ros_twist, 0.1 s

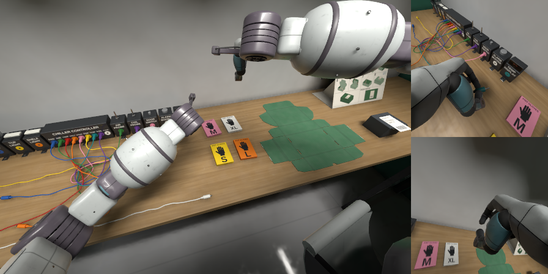R 661 -420 369, 29 -20 -94, 77 -53 35, 6, tips 24 40 133, 26 78 136, 9 54 93. L 699 -189 111, 28 -49 -82, -57 -77 27, 0, tips 25 -43 133, 27 -70 135, 9 -56 78. Base. Head -27 47. Camera 181 -36 655, 61 -31 -73, -45 -89 0

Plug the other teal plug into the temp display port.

right_twist: {linear: {x: 0.000, y: 0.000, z: 0.000}, angular: {x: 0.00, y: 0.00, z: 0.00}}
right_gripper: {position: 0.006}
right_thumb: {thumb_x: 0.000, thumb_y: 0.000, thumb_z: 0.000}
right_index: {index_x: 0.000, index_y: 0.000, index_z: 0.000}
right_middle: {middle_x: 0.000, middle_y: 0.000, middle_z: 0.000}
left_twist: {linear: {x: 0.132, y: -0.051, z: -0.096}, angular: {x: -0.15, y: 0.10, z: 0.65}}
left_gripper: {position: 0.000}
left_thumb: {thumb_x: 0.000, thumb_y: 0.000, thumb_z: 0.000}
left_index: {index_x: 0.000, index_y: 0.000, index_z: 0.000}
left_middle: {middle_x: 0.000, middle_y: 0.000, middle_z: 0.000}
cmd_vel: {linear: {x: 0.000, y: 0.000}, angular: {z: 0.00}}
head: {pan: 0.00, tilt: 0.00}
